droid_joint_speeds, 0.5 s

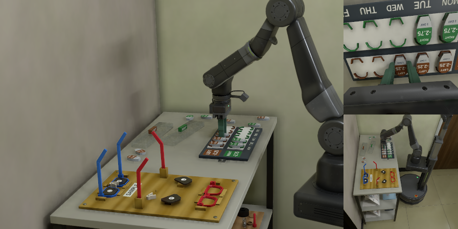R joints -1 33 92 0 55 166, 519 -55 31, 0 0 -100, -27 96 0, 27. Torso joints 453. Base. Camera -450 1749 720, 53 -80 -29, -84 -54 -4

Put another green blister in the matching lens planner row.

[0.00, -0.01, -0.01, 0.00, 0.02, 0.00, 0.64, 0.000, 0.000, 0.000, 0.000]
